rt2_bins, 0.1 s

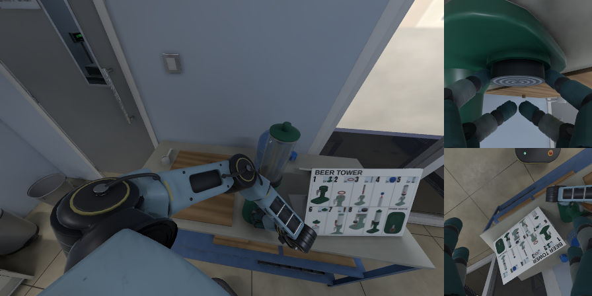R 364 -193 613, 0 0 -100, 0 100 0, 112, tips 19 -66 131, 19 66 131, -19 66 131, -19 -66 131. L 444 132 46, 22 74 -64, -96 29 0, 51, tips 19 33 131, 19 -34 131, -19 -8 126, -19 9 125. Base. Head 41 42. Camera 116 54 706, 55 49 -68, 66 -75 0

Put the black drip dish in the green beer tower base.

0 128 128 128 128 128 128 0 128 128 128 128 128 128 128 128 128 128 128 128 127 123 133 128 128 128 94 128 137 128 128 120 128 128 111 131 128 145 131 128 128 128 128 128
